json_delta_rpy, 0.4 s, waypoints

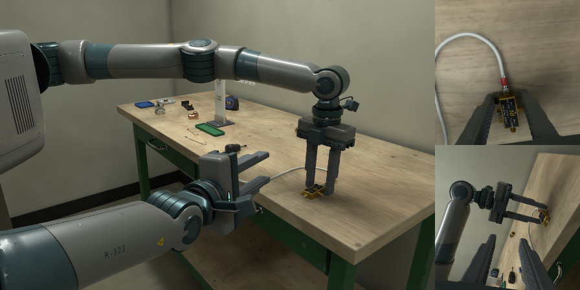R 687 5 136, 43 90 -8, 8 -12 -99, 40. L 824 177 18, 0 0 -100, 76 -65 0, 46. Camera 716 -598 417, -18 92 -36, 98 19 -2

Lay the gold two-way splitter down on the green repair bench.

{"right": {"position": {"x": 0.1, "y": -0.6, "z": 0.4}, "rotation": {"roll": -0.4, "pitch": 0.0, "yaw": 0.0}}, "left": {"position": {"x": 0.0, "y": 0.1, "z": 20.0}, "rotation": {"roll": -0.4, "pitch": -0.5, "yaw": 0.4}}}
